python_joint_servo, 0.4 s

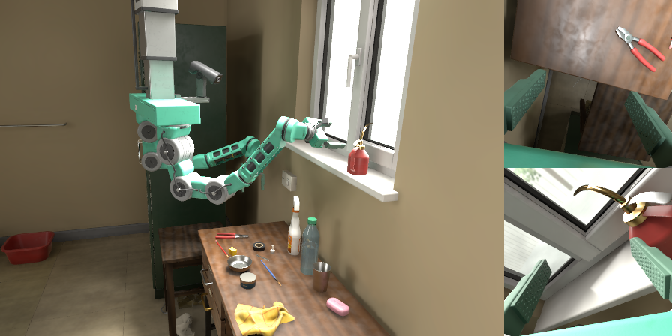R joints 52 19 63 59 87 -93 32, 533 -594 622, 98 10 -16, -1 -80 -60, 104. L joints -24 1 71 39 139 139 -124, 478 -29 223, -4 -21 -98, -99 15 1, 104. Torso joints 300. Base. Camera -392 -1670 875, 45 85 -28, 89 -46 3
right.servo_j([0.913, 0.325, 1.100, 1.032, 1.521, -1.629, 0.563])
right.gripper.move(0.104)
left.servo_j([-0.415, 0.022, 1.240, 0.683, 2.434, 2.424, -2.160])
left.gripper.move(0.104)
torso.move(0.300)
base.move(0.000, 0.000, 0.000)

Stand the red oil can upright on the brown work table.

right.servo_j([0.937, 0.400, 1.100, 0.979, 1.482, -1.919, 0.417])
left.servo_j([-0.415, 0.022, 1.241, 0.682, 2.433, 2.425, -2.160])
